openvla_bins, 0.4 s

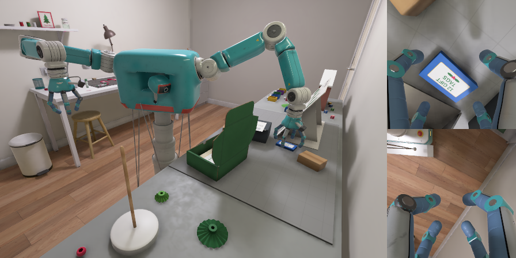R -499 -78 761, -1 91 42, -80 25 -55, 43, tips 0 -28 123, 28 0 123, 0 29 123, -28 0 123. L 436 55 888, 1 90 44, -72 32 -62, 96, tips 0 54 123, 54 0 123, 0 -55 123, -55 0 123. Base. Camera 464, 2 -90 -43

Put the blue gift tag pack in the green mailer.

128 128 128 128 128 128 88 128 128 128 128 128 128 128 128 128 128 128 128 127 129 129 128 128 128 195 128 128 128 128 128 128 128 128 128 128 128 128 128 128 128
